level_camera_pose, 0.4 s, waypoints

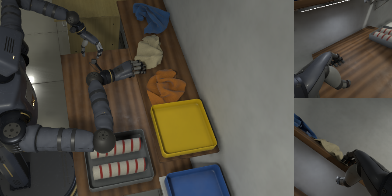R 100 1199 917, 70 64 31, 59 -77 26, 53, tips 14 14 124, 21 81 125, 4 82 125, -13 81 122, -28 83 110. L -143 1386 1145, -2 90 -43, -100 0 3, 60, tips 15 -9 125, 21 -84 125, 4 -85 125, -13 -86 121, -28 -87 109. Base. Camera 2424, 10 84 54, 99 -12 0
R525800479570564531559423526053t500500500i500500500m500500500r500500500l500500500 L464846536498590457400500503060t500500500i500500500m500500500r500500500l500500500 B500500500

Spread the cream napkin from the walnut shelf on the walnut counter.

R525802479570564531559424526040i499496501m501495500 L464847536498590457400499503060r500499500l500499500
